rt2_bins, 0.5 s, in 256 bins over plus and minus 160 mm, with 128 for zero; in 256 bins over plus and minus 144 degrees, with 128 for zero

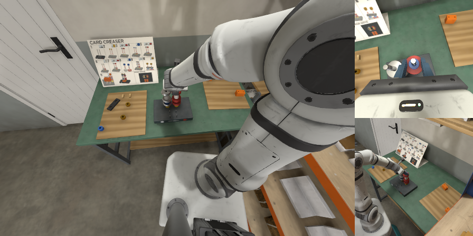R 466 205 188, 64 3 -77, 6 -100 1, 36. Base. Camera -8 156 646, 53 5 -85, 9 -100 0

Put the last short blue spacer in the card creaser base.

0 115 128 144 128 128 128 171 128 128 128
